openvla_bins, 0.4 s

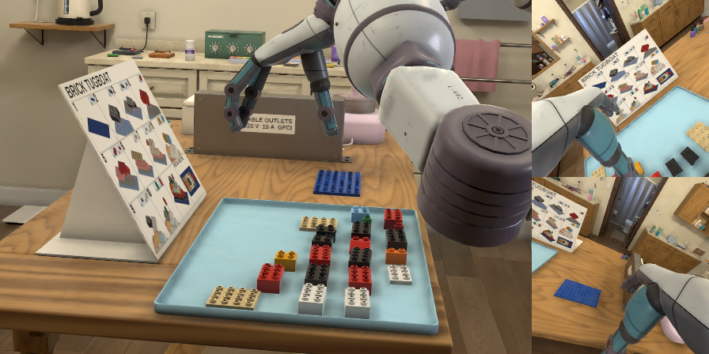R 327 -250 1930, -6 99 14, -95 -10 30, 119, tips 21 -14 152, 30 130 154, 6 130 155. L 28 -84 1345, -4 97 23, 97 9 -24, 119, tips 22 14 152, 30 -130 154, 6 -130 154. Base. Camera 438, 4 -97 -23

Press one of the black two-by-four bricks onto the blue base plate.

127 139 121 120 129 131 255 128 128 128 128 128 128 128 128 128 128 128 128 128 128 128 255 128 128 128 128 128 128 128 128 128 128 128 128
